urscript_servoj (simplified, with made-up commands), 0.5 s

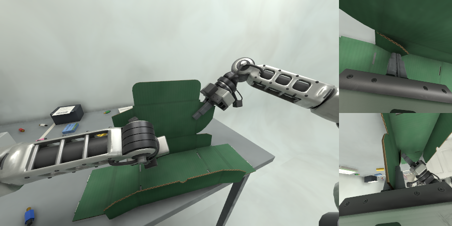R joints 115 79 -98 102 -47 78 -55, 413 -279 167, 16 67 -72, -98 19 -4, 3. L joints 86 4 -86 107 -126 87 -87, 413 -107 39, 51 -23 -83, -19 -97 15, 0. Torso joints 304. Base. Head -25 27. Camera 122 -39 357, 81 -38 -45, -42 -91 0
right: servoj([2.0087, 1.3868, -1.7039, 1.7820, -0.8259, 1.3633, -0.9596])
right: rq_move(249)
left: servoj([1.5002, 0.0773, -1.4964, 1.8619, -2.1993, 1.5233, -1.5164])
left: rq_move(255)
set_torso([0.304])
set_base([0.000, 0.000, 0.0000])
set_head([-0.4358, 0.4639])

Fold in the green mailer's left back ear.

right: servoj([2.0006, 1.3812, -1.7140, 1.7814, -0.8310, 1.3680, -0.9554])
right: rq_move(255)
left: servoj([1.5013, 0.1990, -1.3705, 2.0133, -1.9689, 1.5716, -1.5243])
left: rq_move(243)
